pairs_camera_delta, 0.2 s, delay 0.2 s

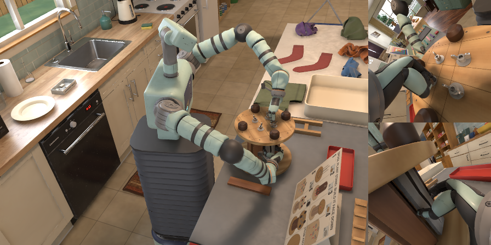R 409 129 1613, -19 -33 92, 97 -23 11, 40, tips 15 12 104, 19 64 105, 4 65 105. L 410 -9 1588, 11 79 60, 36 -59 72, 0, tips 18 -37 67, 15 -39 104, 5 -37 62. Base. Camera 1234, -11 -79 -60

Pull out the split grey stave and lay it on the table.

R: position x=+0 y=+4 z=+3 rotation rx=-0.4 ry=-0.1 rz=+0.3 grip=-15 thumb thumb_x=+0 thumb_y=+39 thumb_z=-14 index index_x=-1 index_y=-25 index_z=-8 middle middle_x=+0 middle_y=-14 middle_z=-4 | L: position x=-6 y=+9 z=-10 rotation rx=+0.1 ry=-0.1 rz=+0.1 thumb thumb_x=+0 thumb_y=+0 thumb_z=+0 index index_x=+0 index_y=-1 index_z=+1 middle middle_x=+0 middle_y=+0 middle_z=+1 | base forward=+0 left=+0 turn_left=+0.0
